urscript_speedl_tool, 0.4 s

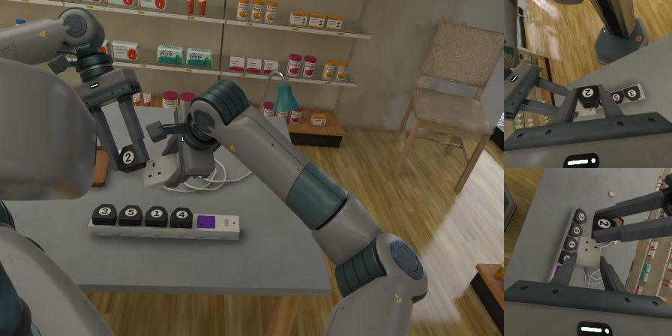R -105 497 656, -36 82 45, -25 -55 80, 54. L -181 471 633, 42 79 -45, -87 50 7, 49. Camera 691, 7 59 81, 99 -13 0

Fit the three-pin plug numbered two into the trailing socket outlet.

speedl(in_tool([-0.001, 0.000, -0.001, 0.00, 0.00, 0.00]), a=5) # right
rq_move(167) # right
speedl(in_tool([0.003, -0.037, 0.051, 0.00, 0.01, 0.05]), a=5) # left
rq_move(177) # left
